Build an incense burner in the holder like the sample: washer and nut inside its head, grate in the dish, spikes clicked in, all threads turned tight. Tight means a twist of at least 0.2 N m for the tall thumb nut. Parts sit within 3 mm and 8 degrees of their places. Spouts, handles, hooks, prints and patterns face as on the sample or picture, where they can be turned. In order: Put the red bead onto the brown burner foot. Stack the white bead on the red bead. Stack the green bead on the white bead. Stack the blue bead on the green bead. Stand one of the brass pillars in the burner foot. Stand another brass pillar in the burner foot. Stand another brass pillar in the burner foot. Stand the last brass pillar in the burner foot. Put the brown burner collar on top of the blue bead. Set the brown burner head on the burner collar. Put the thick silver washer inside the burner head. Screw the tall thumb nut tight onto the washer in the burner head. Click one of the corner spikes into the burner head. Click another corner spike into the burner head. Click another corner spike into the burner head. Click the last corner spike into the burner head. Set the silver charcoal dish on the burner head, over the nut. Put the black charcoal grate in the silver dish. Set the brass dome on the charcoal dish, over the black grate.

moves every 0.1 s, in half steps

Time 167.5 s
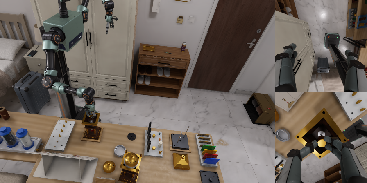C542 R434784488499600500425500567016t500483645i512516647m488517646e360729517 L448698694500600500476500403126t500575645i512426647m488426647e396624751

R496514496
R498512500
R498512502
R498512502
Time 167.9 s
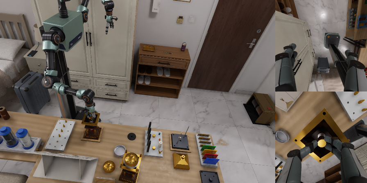C542 R434788487500600500425500567016t500483645i512516647m488517646e360730518 L448698693500600500475500403126t500575645i512426647m488426647e396624751

R498506500
hold
hold
hold
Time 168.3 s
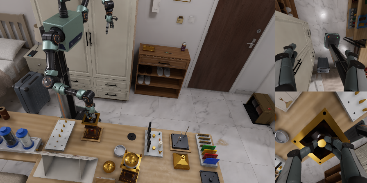C542 R434789487500600500425500567016t500483645i512516647m488517646e360730518 L448698693500600500476500403126t500575645i512426647m488426647e396624751

R498502502
R498508502
R498510500
R498508500
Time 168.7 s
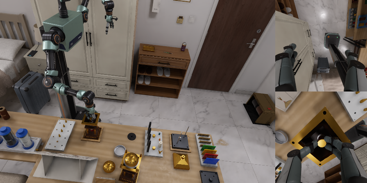C542 R434791487500600500426500567016t500483645i512516647m488517646e360731519 L448698693500600500476500403126t500575645i512426647m488426647e396624751

hold
Rm500492497
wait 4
R500498502
hold
hold
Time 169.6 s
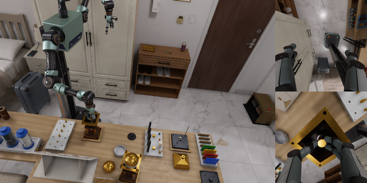C542 R434791487499600500426500567016t500483645i512516647m488517646e361731519 L448698693500600500476500403126t500575645i512426647m488426647e396624751

R500498502500516498500
R500498502500536498500
R498498502500566500500
R498498500500592500500
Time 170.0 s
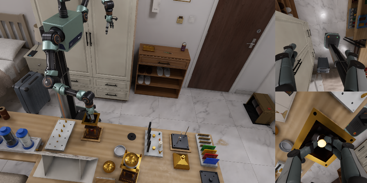C542 R433791487500600500452500588016t500483645i512516647m488517646e360731519 L448698693500600500476500403126t500575645i512426647m488426647e396624751

R498498500500604498500
R498498502500608498500
R498498502500606500500
R500498500500608500500
